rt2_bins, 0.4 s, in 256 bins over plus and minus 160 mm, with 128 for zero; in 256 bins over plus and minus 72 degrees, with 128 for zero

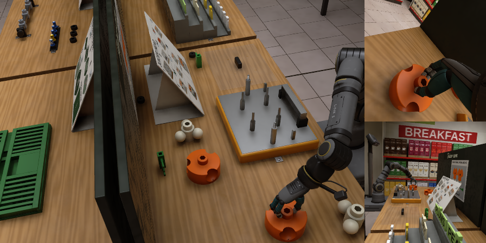R 446 338 66, -1 0 -100, 100 0 -1, 29, tips 13 18 105, 18 60 105, 3 57 106. Base. Camera 770 867 949, -9 -74 -67, -98 19 -8

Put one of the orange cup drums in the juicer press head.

0 128 128 131 128 128 128 222 129 137 126 128 120 127 128 129 127 128 128 128
